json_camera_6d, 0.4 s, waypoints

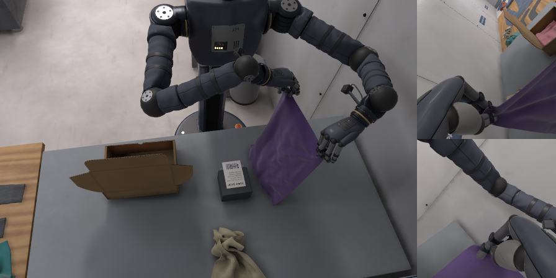R 246 -160 1020, 26 50 83, 89 -45 -1, 0, tips 10 64 116, 21 44 123, 3 72 127, -13 67 121, -28 83 110. L 347 45 914, -17 78 60, 89 -13 43, 0, tips 19 -42 125, 23 -53 127, 7 -46 125, -13 -47 122, -28 -49 109. Base. Camera 1196, 3 -49 -87
{"right": {"position": [0.246, -0.160, 1.020], "rotation": [-0.363, -0.742, 0.563, 0.894, -0.448, -0.014], "gripper": 0.000, "thumb": [0.010, 0.064, 0.116], "index": [0.021, 0.044, 0.123], "middle": [0.003, 0.072, 0.127], "ring": [-0.013, 0.067, 0.121], "little": [-0.028, 0.083, 0.110]}, "left": {"position": [0.347, 0.045, 0.914], "rotation": [-0.414, -0.615, 0.671, 0.893, -0.133, 0.429], "gripper": 0.000, "thumb": [0.019, -0.042, 0.125], "index": [0.023, -0.053, 0.127], "middle": [0.007, -0.046, 0.125], "ring": [-0.013, -0.047, 0.122], "little": [-0.028, -0.049, 0.109]}, "base": [0.000, 0.000, 0.000]}

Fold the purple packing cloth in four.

{"right": {"position": [0.300, -0.162, 1.054], "rotation": [-0.362, -0.742, 0.565, 0.893, -0.449, -0.017], "gripper": 0.000, "thumb": [0.020, 0.079, 0.107], "index": [0.019, 0.032, 0.117], "middle": [0.004, 0.065, 0.125], "ring": [-0.013, 0.068, 0.122], "little": [-0.028, 0.083, 0.110]}, "left": {"position": [0.400, 0.043, 0.947], "rotation": [-0.412, -0.618, 0.670, 0.895, -0.134, 0.426], "gripper": 0.000, "thumb": [0.019, -0.077, 0.106], "index": [0.019, -0.031, 0.116], "middle": [0.005, -0.037, 0.120], "ring": [-0.013, -0.047, 0.122], "little": [-0.028, -0.049, 0.109]}, "base": [0.000, 0.000, 0.000]}
